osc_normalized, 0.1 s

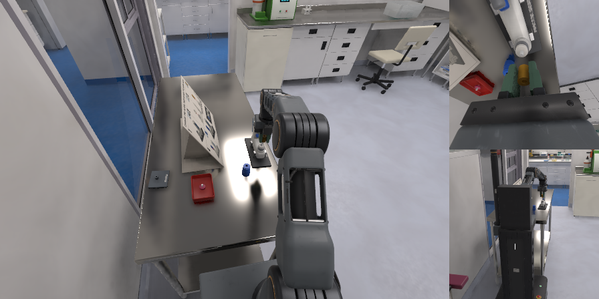R 621 -122 150, -1 0 -100, -21 -98 0, 19. Base. Head -10 45. Camera 20 153 720, 70 -12 -71, -17 -99 0

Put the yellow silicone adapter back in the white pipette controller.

[0.007, 0.003, -0.003, 0.000, 0.000, 0.000, 1.00, 0.000, 0.000, 0.000, 0.000, 0.000]
